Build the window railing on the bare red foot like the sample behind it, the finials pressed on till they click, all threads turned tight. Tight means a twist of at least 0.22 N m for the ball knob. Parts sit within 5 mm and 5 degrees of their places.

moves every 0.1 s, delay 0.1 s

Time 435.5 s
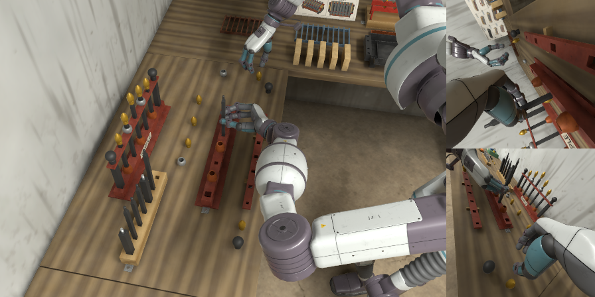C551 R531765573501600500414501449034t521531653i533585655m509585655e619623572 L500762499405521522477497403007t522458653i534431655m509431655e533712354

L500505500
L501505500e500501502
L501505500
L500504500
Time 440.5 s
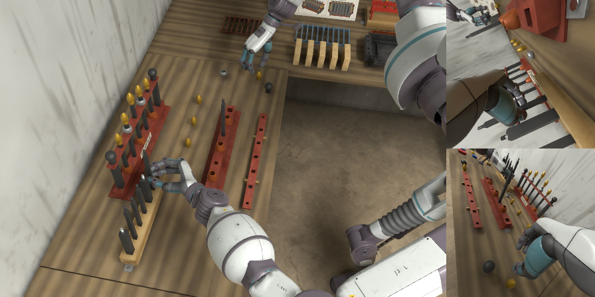C551 R531765573501600500414501449034t521531653i533585655m509585655e619623572 L442765440404520518481500402008t522457653i533428655m509428654e544713312

Li499508497m500508496
Lm500508497
hold
L500498500
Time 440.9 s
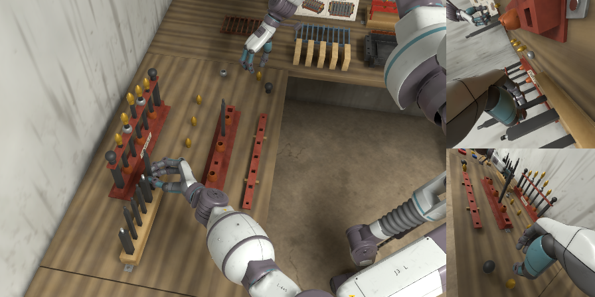C551 R531765573501600500414501449034t521531653i533585655m509585655e619623572 L442764440404520518481500402007t522456653i534429654m509429654e544713312

L500487500
L500474500
L501468501
L504472502
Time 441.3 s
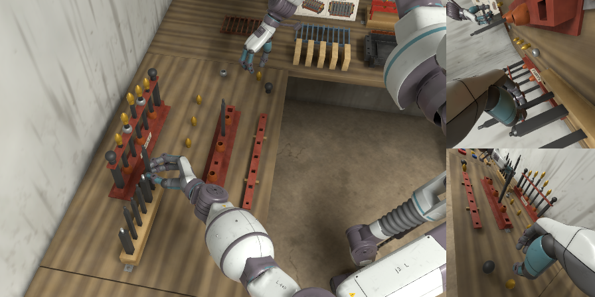C551 R531765573501600500414501449034t521531653i533585655m509585655e619623572 L442756440404519518481500402007t522456653i534429654m509429654e542705311

L512478509e492470501
L521484516
L533489526499501500500
L542491533e490479515
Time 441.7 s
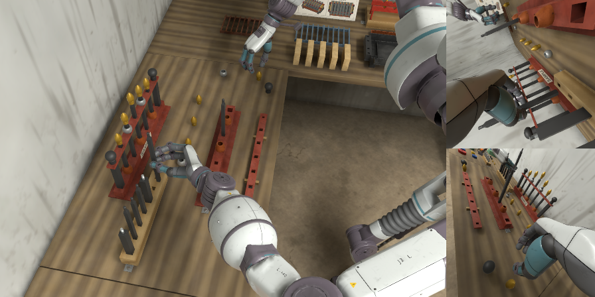C551 R531765573501600500414501449034t521531653i533585655m509585655e619623572 L451749447404520519481499402007t522456653i534429654m509429654e538694313

L548491537500501500500e489481520
L549491538e489485523
L549494537500501499500e490490525
L549494537e490493527
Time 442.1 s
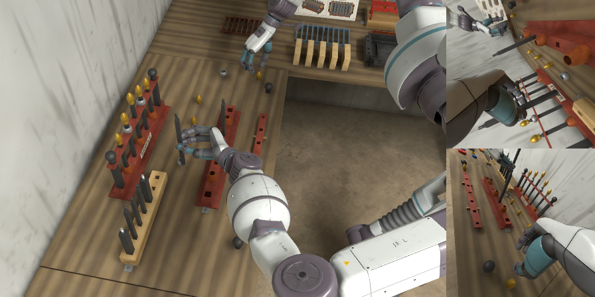C551 R531765573501600500414501449034t521531653i533585655m509585655e619623572 L471746462404520520479500402007t522456653i534429654m510429654e534688322

L549496537e490496532
L548498537500501500500e491500533
L541498534e493503531
L533502527e495506527
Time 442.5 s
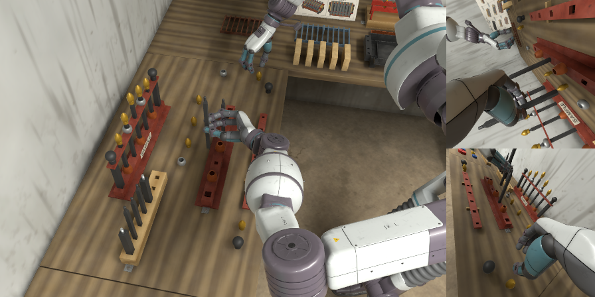C551 R531765573501600500414501449034t521531653i533585655m509585655e619623572 L491745478404520521478500402007t522456653i534429654m510429654e530688335

L521507517e498509518
L511510509500501500500
L504508503
hold
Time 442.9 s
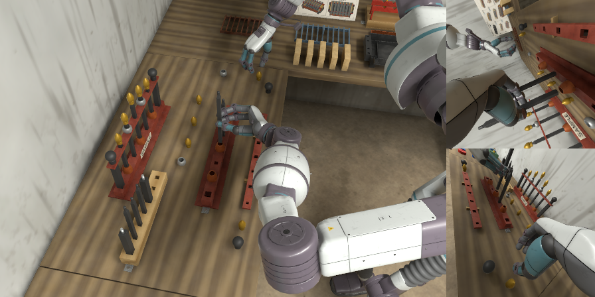C551 R531765573501600500414501449034t521531653i533585655m509585655e619623572 L497748483405520522478499402007t522456653i534429654m510429654e530692340

hold
hold
L500500500
L500501500500500501500
L500503500501500502500
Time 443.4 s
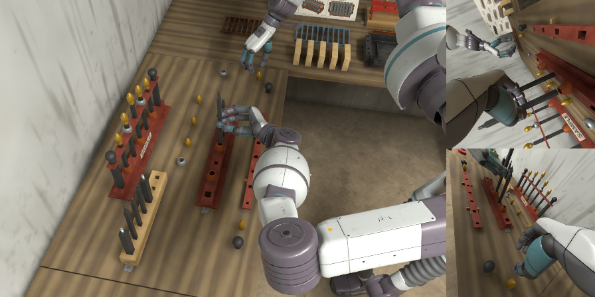C551 R531765573501600500414501449034t521531653i533585655m509585655e619623572 L497748483405520522478499403007t522456653i534429654m510429654e530692340

L500504500
L500505500
L500505500
L500505500
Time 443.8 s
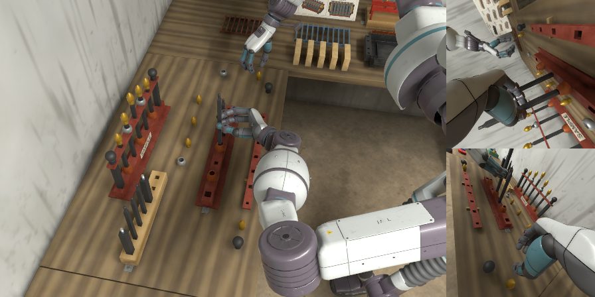C551 R531765573501600500414501449034t521531653i533585655m509585655e619623572 L497750483404519522478500403007t522456653i534429654m510429654e530695340

L500505500
L500505500
L500505500
L500505500
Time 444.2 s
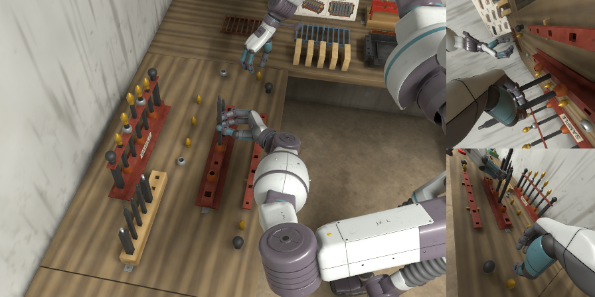C551 R531765573501600500414501449034t521531653i533585655m509585655e619623572 L496752483404518522478500403007t522456653i534429654m510429654e531697340

L500506500
L500506500e500502503
L500505500
L500504500
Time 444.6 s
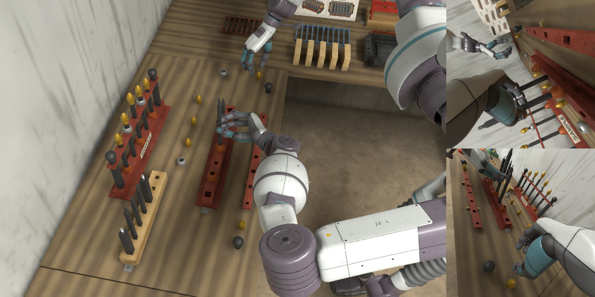C551 R531765573501600500414501449034t521531653i533585655m509585655e619623572 L496755483404519522478500403007t522456653i534429654m510429654e531698341

L500505500
L500505500
L500505500
L500505500
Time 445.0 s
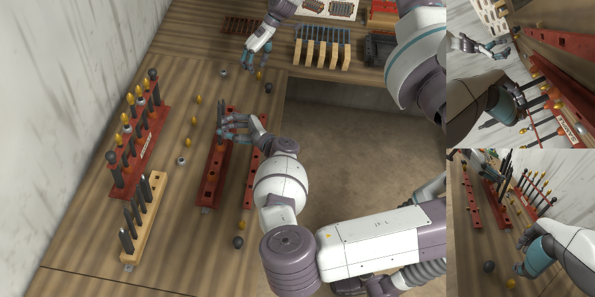C551 R531765573501600500414501449034t521531653i533585655m509585655e619623572 L496757483404519522478500403007t522456653i534429654m510429654e531701341

L500505500
L500505500t502486495i498508497
L500505500
L500505500
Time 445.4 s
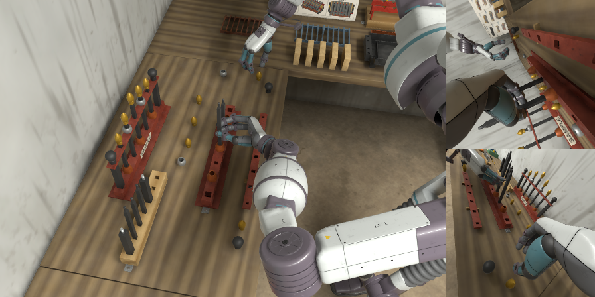C551 R531765573501600500414501449034t521531653i533585655m509585655e619623572 L496760483404519522478500403007t522456652i534429654m509429654e532703341

L500505500
L501506500e500502502
L501506500
L500505500
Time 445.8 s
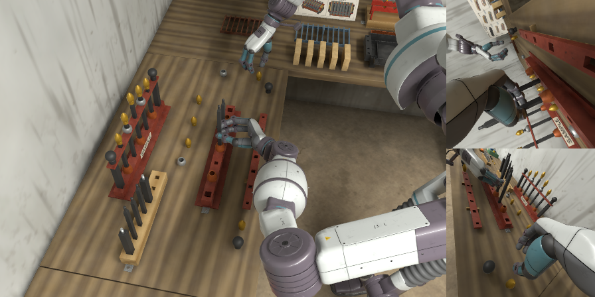C551 R531765573501600500414501449034t521531653i533585655m509585655e619623572 L496762483404518522478500403007t522456652i534429654m509429654e532704341

L500505499
L500505499
L500503500
L500501500
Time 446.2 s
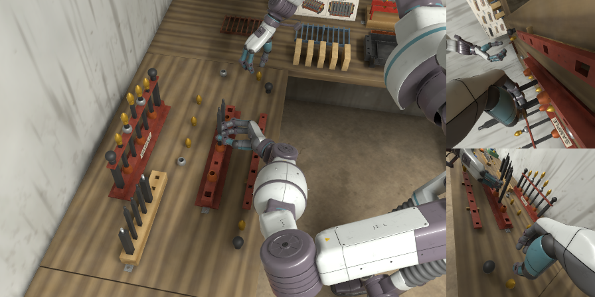C551 R531765573501600500414501449034t521531653i533585655m509585655e619623572 L496764483404518522478500403007t522456652i534429654m509429654e533706341

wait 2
Lt501493498i499504499m499504498
Lt501500500i500501500m500501500
Lt500501500i500499500m500499500
hold
Lt500500499i500499500m500499500
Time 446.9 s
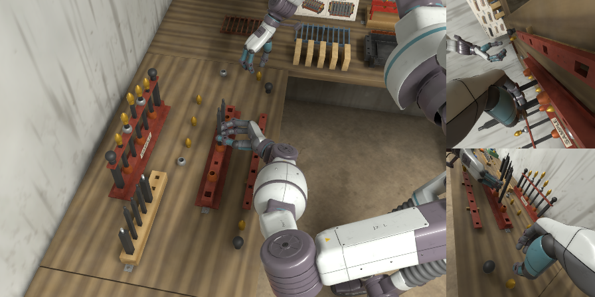C551 R531765573501600500414501449034t521531653i533585655m509585655e619623572 L496764483404518522478500403010t522458653i534428654m509428655e533706341

Lt500501500i500499500m500498500
Lt500505500i500494500m500494500
Lt500507501i500493500m500492500
Lt499505501
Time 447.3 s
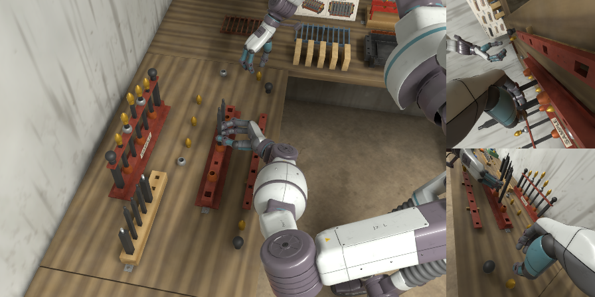C551 R531765573501600500414501449034t521531653i533585655m509585655e619623572 L496764483404519522478500403016t522461653i534424654m509424655e533706341

hold
Li500499500
hold
hold
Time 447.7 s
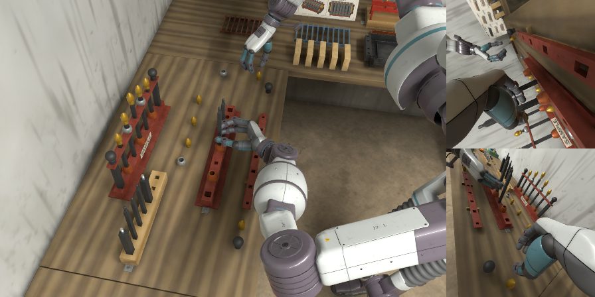C551 R531765573501600500414501449034t521531653i533585655m509585655e619623572 L496764483404519522478500403025t521465654i534420654m509419655e533706341

hold
hold
L501500500
L508500499
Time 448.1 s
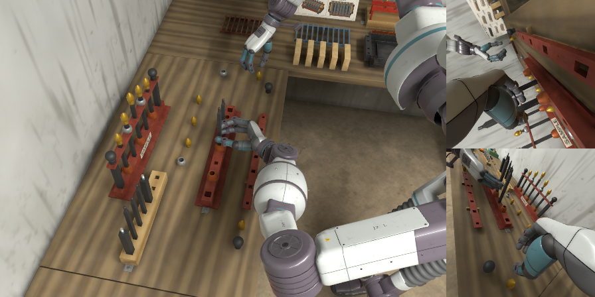C551 R531765573501600500414501449034t521531653i533585655m509585655e619623572 L496764483404519522478500403025t521465654i534420654m509419655e533706341

L519501496e501501499
L523500491e504507492
L519499486e508516482
L507499476e511515471
